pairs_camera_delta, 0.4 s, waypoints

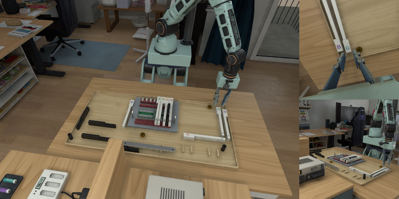R 389 14 1046, -1 74 68, -99 -11 11, 30. Base. Camera 779, 0 -74 -68

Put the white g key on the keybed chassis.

position x=+0 y=+3 z=+2 grip=+5 | base forward=+0 left=+0 turn_left=+0.0
